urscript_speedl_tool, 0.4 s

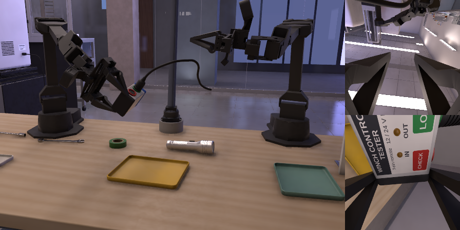R -149 188 887, 70 62 -37, 53 -79 -31, 65. L 64 13 895, -96 -12 25, -26 6 -96, 36. Camera 395, 0 25 97, 100 -1 0

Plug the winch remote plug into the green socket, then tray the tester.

speedl(in_tool([-0.029, -0.001, 0.092, 0.67, -0.16, -0.12]), a=5) # right
rq_move(27) # right
speedl(in_tool([-0.027, 0.003, -0.028, 0.00, 0.00, 0.01]), a=5) # left
rq_move(118) # left
